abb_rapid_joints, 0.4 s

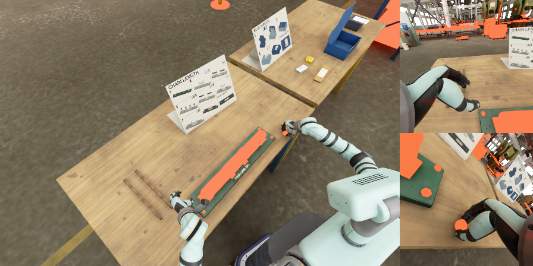R joints 34 53 -14 103 64 -96 72, 561 -357 864, 0 0 -100, 97 -25 0, 26, tips 13 20 105, 18 58 105, 4 59 105. L joints 15 64 24 130 91 -98 110, 469 347 1049, 36 -53 -76, -82 -57 0, 41, tips 12 -12 105, 18 -66 106, 4 -66 106. Torso joints 209. Base. Camera 169 466 1916, 50 -31 -81, -53 -85 0
T_ROB_R: MoveAbsJ [34.0,53.3,-14.1,102.7,63.6,-96.5,71.7], vmax, fine, tool0;
T_ROB_R: g_MoveTo 25.8;
T_ROB_R: Set_thumb [12.9,20.1,104.7];
T_ROB_R: Set_index [17.7,57.9,105.2];
T_ROB_R: Set_middle [3.6,59.2,104.9];
T_ROB_L: MoveAbsJ [15.2,64.4,23.7,130.1,90.7,-98.0,110.1], vmax, fine, tool0;
T_ROB_L: g_MoveTo 41.2;
T_ROB_L: Set_thumb [12.4,-12.4,104.7];
T_ROB_L: Set_index [17.7,-66.2,105.7];
T_ROB_L: Set_middle [3.8,-66.2,105.6];
Set_torso [209.3];
Set_base [0.0,0.0,0.0];

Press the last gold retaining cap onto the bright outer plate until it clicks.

T_ROB_R: MoveAbsJ [33.9,53.3,-14.1,102.8,63.5,-96.4,71.6], vmax, fine, tool0;
T_ROB_R: g_MoveTo 18.8;
T_ROB_R: Set_thumb [13.0,21.6,103.9];
T_ROB_R: Set_index [17.7,57.1,105.4];
T_ROB_R: Set_middle [3.6,52.8,105.9];
T_ROB_L: g_MoveTo 41.6;
T_ROB_L: Set_thumb [12.5,-11.8,104.7];
T_ROB_L: Set_index [17.7,-66.3,105.7];
T_ROB_L: Set_middle [3.8,-66.3,105.6];
Set_base [0.1,0.0,0.0];
